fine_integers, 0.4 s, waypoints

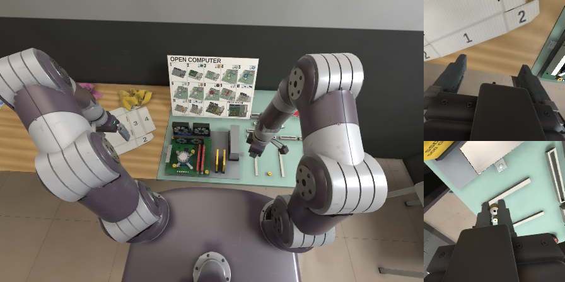R 347 -156 106, -1 1 -100, 92 -39 -1, 15. L 369 425 152, 1 0 -100, 0 -100 0, 94. Base. Camera 7 5 809, 48 2 -88, 5 -100 0
34674,-15632,10583,-26048,-17322,-37,1466,36909,42544,15188,-31400,-1,-92,9400,0,0,0

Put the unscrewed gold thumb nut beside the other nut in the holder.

34079,-23560,5540,-30151,-8876,89,0,36911,42522,15194,-31377,-2,-88,9400,0,-6,-2
